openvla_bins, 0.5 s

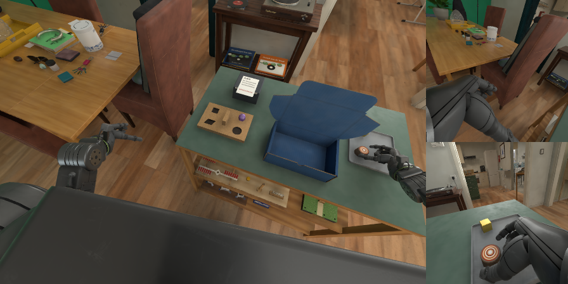R 589 35 660, -40 -20 90, 84 -47 27, 37, tips 13 5 105, 13 73 106, 5 36 62, -8 34 55, -18 33 50. L -284 -34 609, 57 -6 82, 73 50 -47, 81, tips 13 10 103, 18 -89 104, 3 -89 105, -11 -90 102, -24 -88 86. Base. Camera 630, 0 -50 -87

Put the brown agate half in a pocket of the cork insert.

127 128 131 128 128 128 100 128 131 128 128 126 128 128 128 128 128 128 128 128 128 128 128 128 128 128 128 128 255 128 128 128 128 128 128 128 128 128 128 128 128 128 128 128 128 128 128
